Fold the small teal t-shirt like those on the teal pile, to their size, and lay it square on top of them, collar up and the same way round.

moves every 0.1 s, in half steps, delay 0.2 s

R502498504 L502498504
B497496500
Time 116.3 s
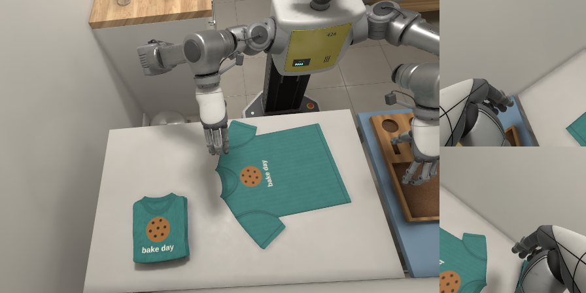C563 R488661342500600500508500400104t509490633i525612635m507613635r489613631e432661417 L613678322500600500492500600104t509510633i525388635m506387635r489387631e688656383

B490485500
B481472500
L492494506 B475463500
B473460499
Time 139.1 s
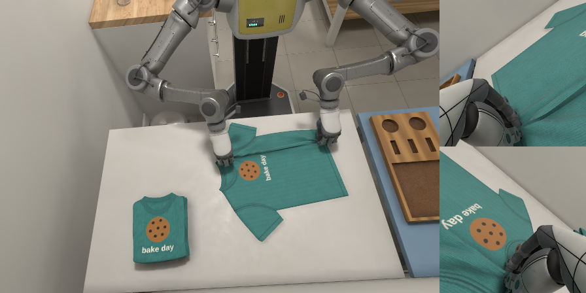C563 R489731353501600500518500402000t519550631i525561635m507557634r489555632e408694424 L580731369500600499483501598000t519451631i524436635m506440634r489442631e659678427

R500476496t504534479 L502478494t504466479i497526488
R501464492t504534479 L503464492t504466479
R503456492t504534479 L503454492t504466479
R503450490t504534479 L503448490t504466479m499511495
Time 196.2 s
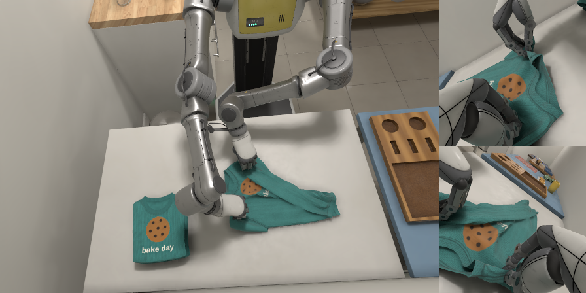C563 R494725301499600500600501501000t519553631i527562636m505559635r489554632e469661383 L503731346499600499455500589000t519447632i525437636m506446634r489445632e576659393

Rt504533479 Lt500502501i499508499m500502501
Rt504533479 L500500502i499509498
Rt504533479 L498488504500500498500t500495498i498509497m500501499
Rt504533479 L496474506498500498500t501486495i497513495m500502498
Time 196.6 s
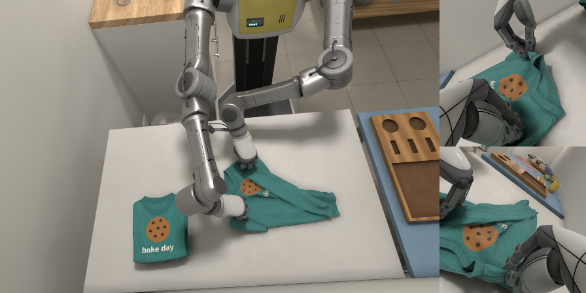C563 R494725301499600500600501501000t519553631i527562636m505559635r489554632e469661383 L504731346500600500455500589000t518450634i526441637m506450635r489449631e576659393

Rt504533479 L496472506496500498500t500493497i497508496m500498499r500496500
Rt504533479 L498482504496500498500t500500499i498507497m500498500r500497500
Rt504533479 L496492504496500498500t498509501i499502499m500493501r500493500
Rt504533479 L496496504496500498500t499507501i499504499m501495501r500497500
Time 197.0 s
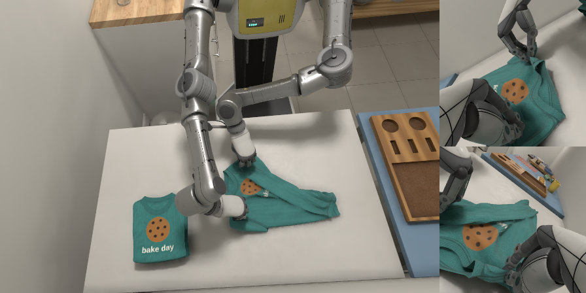C563 R494725301499600500600501501000t519553631i527562636m505559635r489554632e469661383 L502727347501600498455503589000t519448633i526440637m506449634r489446631e575657393

Rt504533479 L498498504t498509502i499501499m501492502r500495500
Rt504533479 L498498504498500500500t498509501i500496499m500492501r500494500
Rt504533479 L500498502498500500500t498510500i500492499m500490500r500491500
Rt504533479 Lt498511500i500489500m500490500r500490500
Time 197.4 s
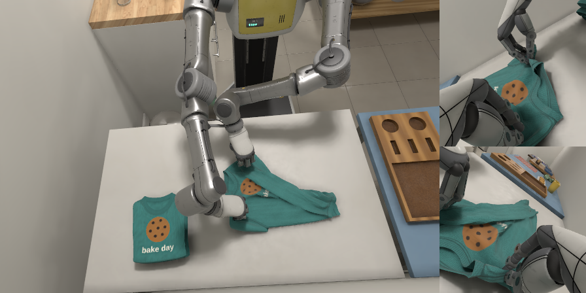C563 R494725301499600500600501501000t519553631i527562636m505559635r489554632e469661383 L501727347503600496455505589001t517458635i525441635m507440635r489440631e573657394

Rt504533479 Lt498511500i500489500m500489500r500489500
Rt504533479 Lt498511500i500489500m500489500r500489500
Rt504533479 Lt499509500i500491500m500491500r500491500
Rt504533479 Lr500494500
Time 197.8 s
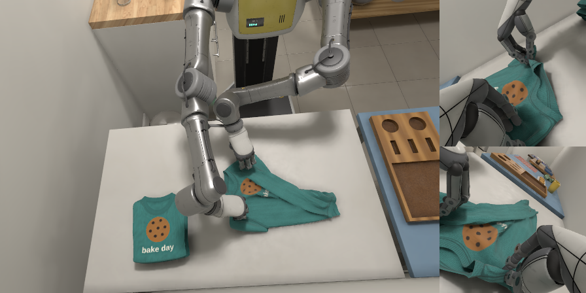C563 R494725301499600500600501501000t519553631i527562636m505559635r489554632e469661383 L501727347503600495455505589029t515472635i525427635m507426635r489426631e573657394

Rt504533479
Rt504533479 Lm500499500
Rt504533479
Rt504533479
Rt504533479
Rt504533479
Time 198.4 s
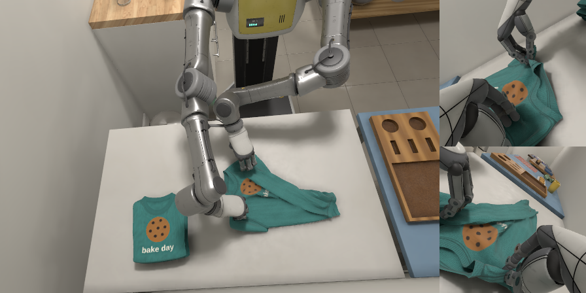C563 R494725301499600500600501501000t519553631i527562636m505559635r489554632e469661383 L501727347503600495455505589040t514477634i525421635m507421635r489420631e573657394

Rt504533479
Rt504533479 L502504504
Rt504533479 L502510504498500500500
Rt504533479 L502512502
Rt504533479 L502510502
Rt504533479 L502506502
Rt504533479
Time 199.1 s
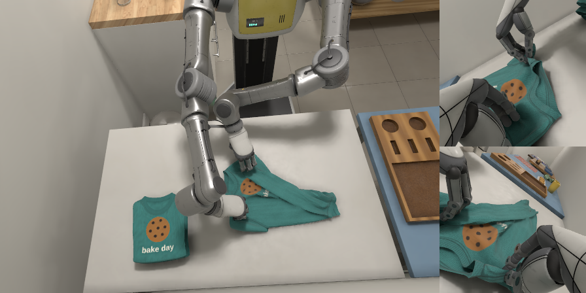C563 R494725301499600500600501501000t519553631i527562636m505559635r489554632e469661383 L501729347503600495455506589040t514477634i525421635m507421635r489420631e573658394

Rt504533479
Rt504533479
Rt504533479
Rt504533479 L502500502
Rt504533479 L502502502
Rt504533479
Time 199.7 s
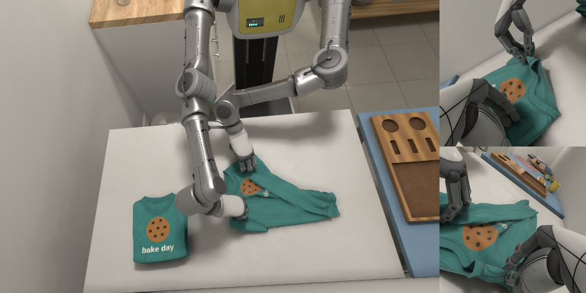C563 R494725301499600500600501501000t519553631i527562636m505559635r489554632e469661383 L501730347503600495455506589040t514477634i525421635m507421635r489420631e573659394

Rt504533479 L502500502
Rt504533479 L502500502
Rt504533479 L502502502
Rt504533479
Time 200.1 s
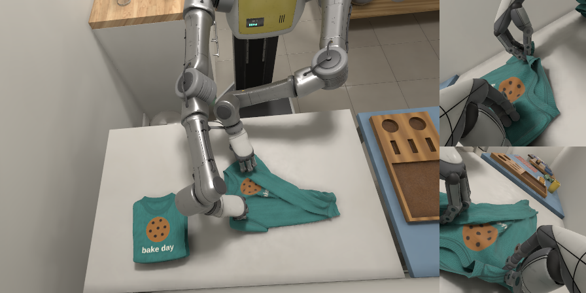C563 R494725301499600500600501501000t519553631i527562636m505559635r489554632e469661383 L501730347503600495455506589040t514477634i525421635m507421635r489420631e573659394

Rt504533479 L502500502
Rt504533479 L502500502
Rt504533479 L502502502
Rt504533479
Rt504533479 Lt500498500i500501500m500502500r500502500
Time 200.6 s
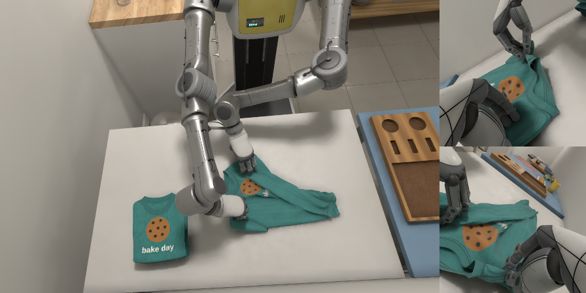C563 R494724301499600500600501501000t519553631i527562636m505559635r489554632e469661383 L501731347503600495455506589040t514477634i525421635m507421635r489420631e573660394

Rt504533479 L502502502t500496499m500501500r500505500
Rt504533479 Lt501488497i499506499m500503499r500506500
Rt504533479 Lt503471492i498515497m500507498
Rt504533479 L502502502t504460484i498522493m499512496r500503500
Rt504533479 L502500502t503468485i498519493m499512496r500503500
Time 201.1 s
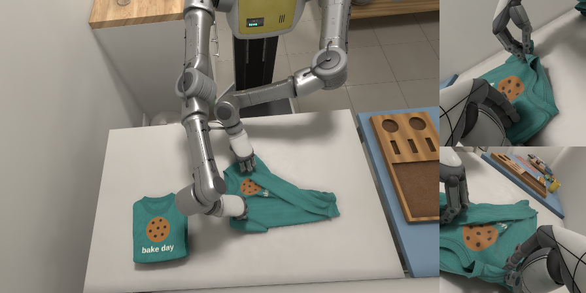C563 R494725301499600500600501501000t519553631i527562636m505559635r489554632e469661383 L501732347503600495455506589020t517463631i524429634m507425634r489426631e573660394

Rt504533479 L502500502t500487495i499510497m500508499r500505500
Rt504533479 L502500502t498496500i499508499m500501502r500505500
Rt504533479 L502502502t498503502i500505500r500505500
Rt504533479 Lt497506504i500504500r500505500
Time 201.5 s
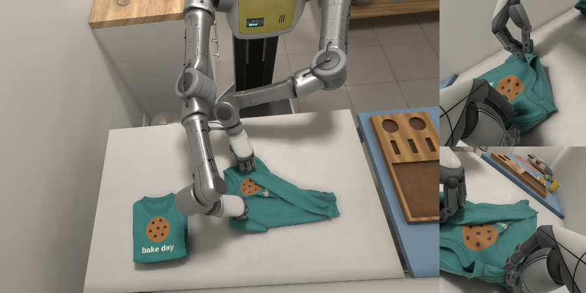C563 R494725301499600500600501501000t519553631i527562636m505559635r489554632e469661383 L501732347503600494455506589000t520448627i524434633m506436632r489430631e573660394

Rt504533479 Lt497508504i500502500m500499501r500504500
Rt504533479 L502504502t498507503i500500501r500503500
Rt504533479 L502506502t498505502i501499501r500503500
Rt504533479 Lt499504501i501498501m501499501
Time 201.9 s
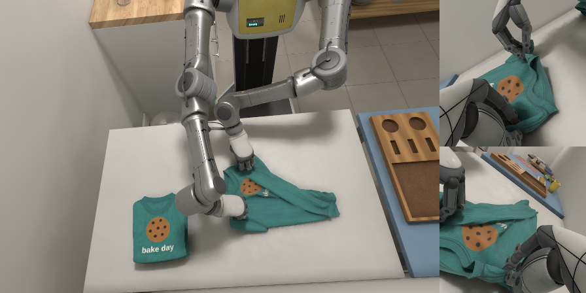C563 R494725301499600500600501501000t519553631i527562636m505559635r489554632e469661383 L501732347503600494455507589003t518455631i524436634m506435633r489436631e573660394

Rt504533479 Lt499504501r500501500
Rt504533479 L502506504t499506501i500496501m500498501r500498500
Rt504533479 Lt498509502i501494501m500496501r500494500
Rt504533479 Lt498511502i501493501m500494501r500491500
Rt504533479 Lt498512502i501493501
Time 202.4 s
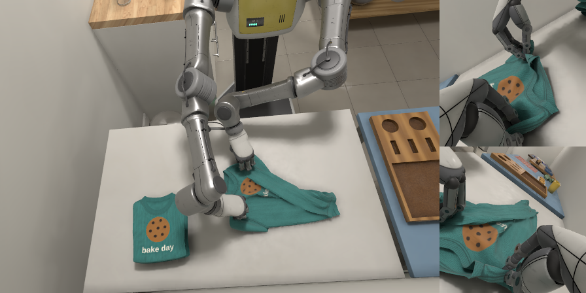C563 R494724301499600500600501501000t519553631i527562636m505559635r489554632e469661383 L501732347503600494455507589007t517458632i524436634m507435634r489437631e573660394

Rt504533479 L502506502t498513502i500494501m500496501
Rt504533479 Lt499508502i500498501m500500501r500501500
Rt504533479 L502506504t499501501i500501500r500505500
Rt504533479 Lt500489497i499507498m500503499
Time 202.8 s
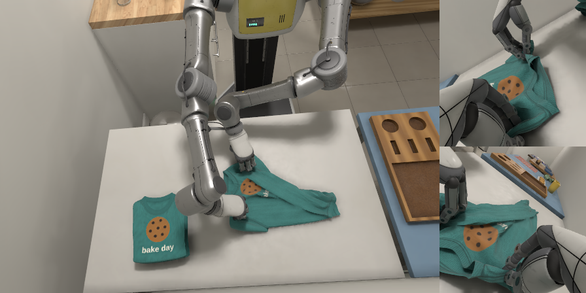C563 R494725301499600500600501501000t519553631i527562636m505559635r489554632e469661383 L501732347503600494455507589017t516463632i525430635m507430635r489429631e573660394

Rt504533479 L502506504t502479493i499513496m500506498
Rt504533479 Lt503472488i498516495m500508497
Rt504533479 Lt503473485i498517493m500509496r500501500
Rt504533479 L502504504t502476487i498516494m499507498r500502500
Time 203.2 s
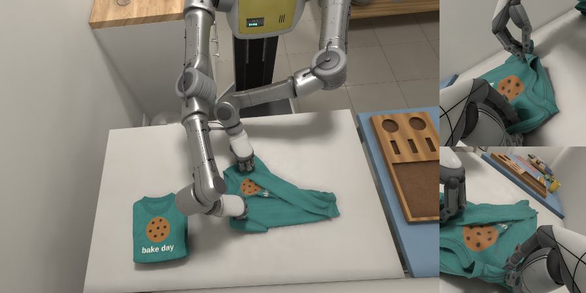C563 R494725301499600500600501501000t519553631i527562636m505559635r489554632e469661383 L501732347503600494455507589000t519452630i524437633m506434633r489434631e573661394

Rt504533479 Lt501479490i498515495m499505499r500503500
Rt504533479 Lt501484492i499513496m500504499
Rt504533479 L504506502t500488495i499511497m500503500r500503500
Rt504533479 Lt500489496i499510497
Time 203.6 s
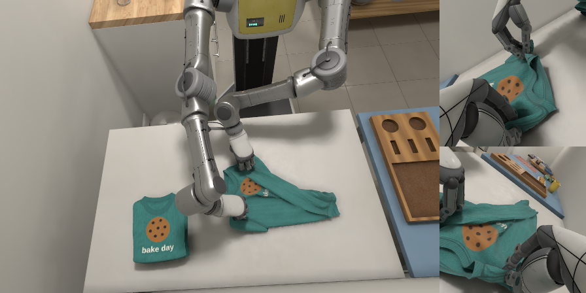C563 R494724301499600500600501501000t519553631i527562636m505559635r489554632e469661383 L501732347503600494455507589000t519450630i524436634m506438633r489436631e573661394

Rt504533479 Lt500488495i499511496
Rt504533479 Lt501483492i498514495m500504498r500501500
Rt504533479 Lt503471483i497521491m500508496
Rt504533479 Lt504469482i497522491m500509496
Rt504533479 Lt504469481i497522490
Rt504533479 L502508502t504469481i496523490m500509496r500501500
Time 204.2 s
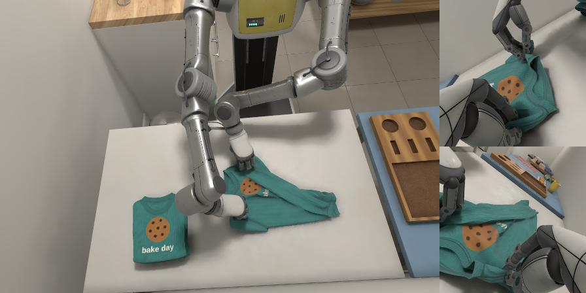C563 R494724301499600500600501501000t519553631i527562636m505559635r489554632e469661383 L501732347503600494455507589000t519450630i526437634m506439633r489439631e573661394

Rt504533479 Lt504469481r500502500
Rt504533479 L502506502t504469481
Rt504533479 Lt503471483i489518492m499510496r500502500
Rt504533479 Lt503471482
Rt504533479 Lt503472482i492522490m500511495
